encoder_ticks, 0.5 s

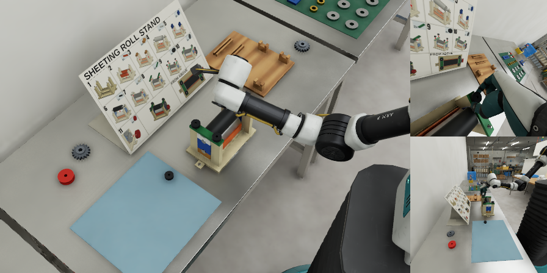R joints 28 9 75 -26 -93 70, 519 -402 149, 0 1 -100, 22 -98 -1, 10, tips 15 29 124, 16 65 125, 7 45 63, -10 43 56, -22 41 51. Torso joints 451. Base. Camera 299 501 1233, 18 -54 -82, -95 -31 0
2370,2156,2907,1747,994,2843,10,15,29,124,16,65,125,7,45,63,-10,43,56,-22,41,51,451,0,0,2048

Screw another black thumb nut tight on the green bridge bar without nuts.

2554,2132,2595,1714,830,3287,15,15,26,124,16,69,125,6,44,63,-10,43,56,-21,41,51,451,0,0,2048
